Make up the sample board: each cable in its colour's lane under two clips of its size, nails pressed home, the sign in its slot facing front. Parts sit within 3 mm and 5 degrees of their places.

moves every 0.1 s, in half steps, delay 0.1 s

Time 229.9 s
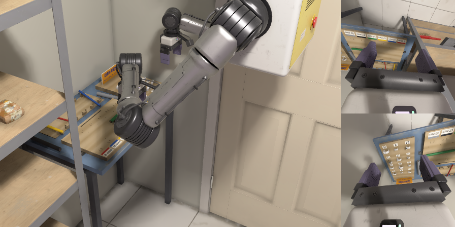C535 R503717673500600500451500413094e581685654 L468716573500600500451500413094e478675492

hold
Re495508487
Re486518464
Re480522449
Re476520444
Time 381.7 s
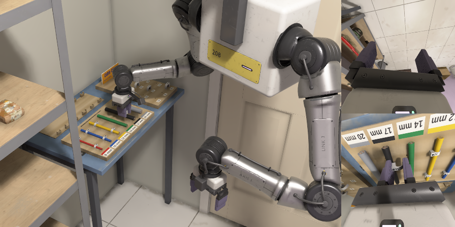C535 R453761627500600500452500412023e534705646 L531743492500600500566500425094e604705455

R484524477
R496522493
R500512500
hold
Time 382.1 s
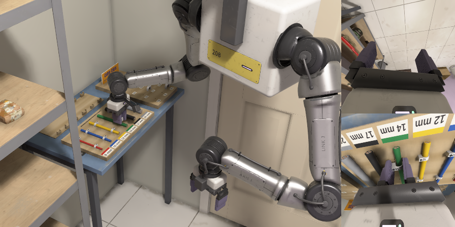C535 R450765622501600500452500412023e528709642 L531743492500600500566500425094e604705455

hold
hold
R500506500
R500512500
R500518500
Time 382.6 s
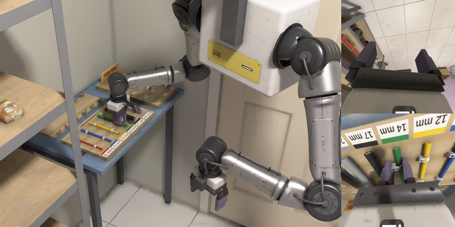C535 R450766623500600500452500412023e528709642 L531743492500600500566500425094e604705455

R500520500
R503522501
R507520500
R508524502
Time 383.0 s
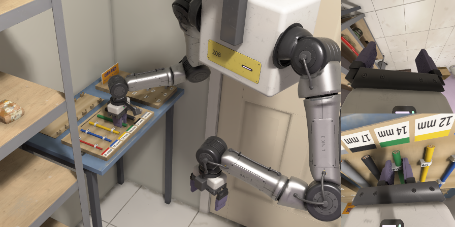C535 R450769622500600500452500412023e528709641 L531743492500600500566500425094e604705455

hold
R505514501
R501502502
R499498503
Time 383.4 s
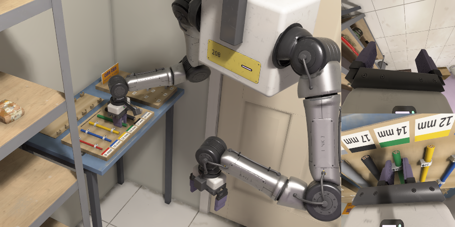C535 R450769622500600500452500412023e529709641 L531744492500600500566500425094e604705455

hold
hold
hold
R499498503501500502514
hold
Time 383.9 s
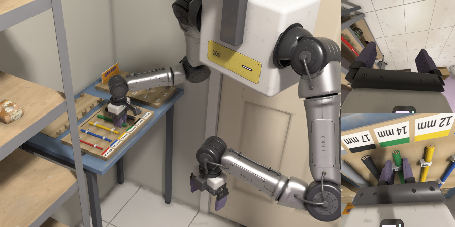C535 R450769622500600499452500412023e528709641 L531743491500600500566500425094e604706455

hold
R499498503502500499500
hold
hold
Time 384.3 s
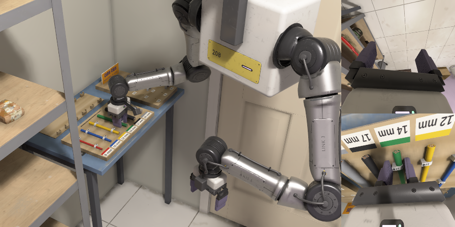C535 R450769623500600500452500412034e529709641 L531743492500600500566500425094e604705455

R501498497
R501490497
R499478503
R497470515
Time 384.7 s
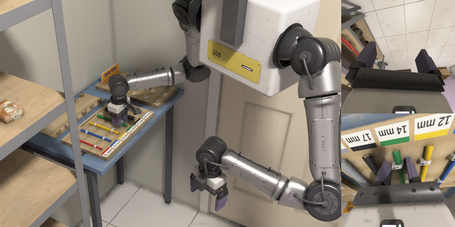C535 R450767622500600500452500412037e529709641 L531743492500600500566500425094e604705455

R496470533
R493478560
R491488584
R490496601
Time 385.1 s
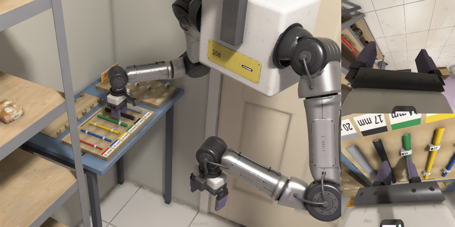C535 R449762632500600500452500412037e529706646 L531743492500600500566500425094e604705455

R489500608
R489500608
R488500607
R489500608
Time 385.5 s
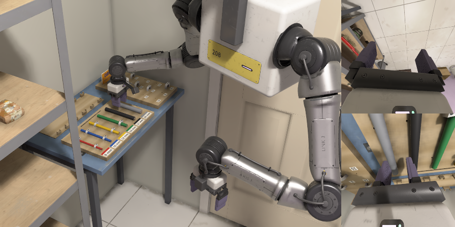C535 R446762654500600500452500412037e527700654 L531743492500600500566500425094e604705455

R489500608
R489498608
R488498607
R489500599
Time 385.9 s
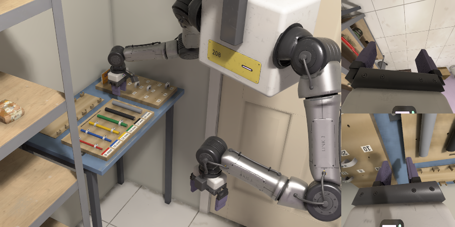C535 R444762677500600500452500412037e522695661 L531743492500600500566500425094e604705455

R491506587
R493516560
R497526534
R498530513
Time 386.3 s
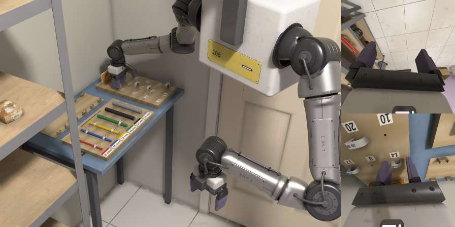C535 R442764694500600500452500412037e515691665 L531743492500600500566500425094e604705455

R499528503
R500516500
hold
hold
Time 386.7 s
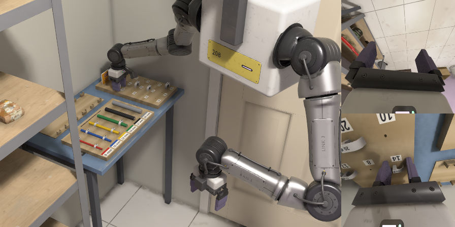C535 R442768695499600500452500412037e512692663 L531743492500600500566500425094e604705455

R502500499500500500463
hold
hold
hold
hold
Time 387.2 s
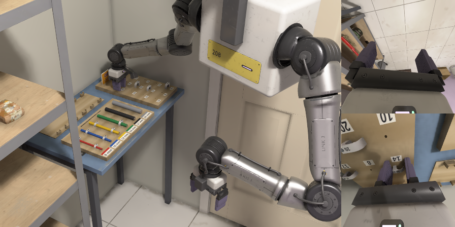C535 R442768694499600500452500412026e512692663 L531743492500600500566500425094e604705455

hold
R500498500
R500482500
R499464498
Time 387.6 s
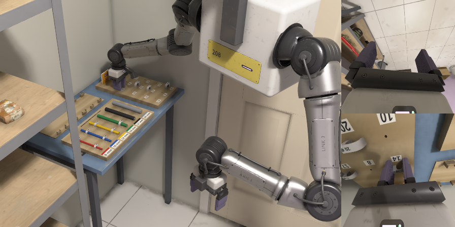C535 R442768694500600500452500412023e512692663 L531743492500600500566500425094e604705455

R498462489
R495472473
R493484444
R487490419
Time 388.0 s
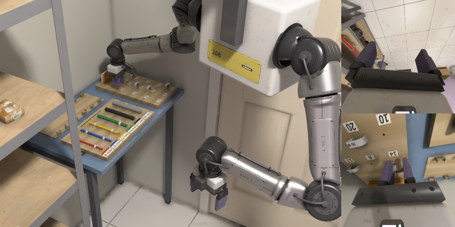C535 R442761690499600500452500412023e516691665 L531743492500600500566500425094e604705455

R484494402
R484498398
R483500396
R485502395
